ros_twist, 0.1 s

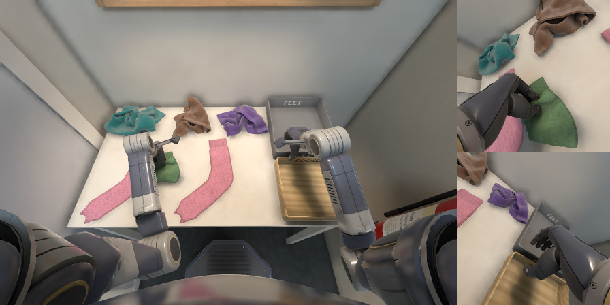R 465 -219 944, 0 0 -100, 100 1 0, 50, tips 15 14 125, 21 79 126, 4 79 125, -13 80 122, -27 82 110. L 478 273 831, -19 -7 -98, -92 -33 20, 4, tips 15 -32 126, 21 -51 126, 4 -52 126, -13 -48 122, -27 -49 109. Base. Head 0 58. Camera 102 -1 1508, 53 0 -85, 0 -100 0

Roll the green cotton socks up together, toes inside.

right_twist: {linear: {x: 0.000, y: 0.000, z: 0.000}, angular: {x: 0.00, y: 0.00, z: 0.00}}
right_gripper: {position: 0.050}
right_thumb: {thumb_x: 0.000, thumb_y: 0.000, thumb_z: 0.000}
right_index: {index_x: 0.000, index_y: 0.000, index_z: 0.000}
right_middle: {middle_x: 0.000, middle_y: 0.000, middle_z: 0.000}
right_ring: {ring_x: 0.000, ring_y: 0.000, ring_z: 0.000}
right_little: {little_x: 0.000, little_y: 0.000, little_z: 0.000}
left_twist: {linear: {x: 0.000, y: -0.001, z: -0.007}, angular: {x: 0.00, y: 0.00, z: 0.00}}
left_gripper: {position: 0.000}
left_thumb: {thumb_x: 0.000, thumb_y: 0.000, thumb_z: 0.000}
left_index: {index_x: 0.000, index_y: 0.000, index_z: 0.000}
left_middle: {middle_x: 0.000, middle_y: 0.000, middle_z: 0.000}
left_ring: {ring_x: 0.000, ring_y: 0.000, ring_z: 0.000}
left_little: {little_x: 0.000, little_y: 0.000, little_z: 0.000}
cmd_vel: {linear: {x: 0.000, y: 0.000}, angular: {z: 0.00}}
head: {pan: 0.00, tilt: 0.00}
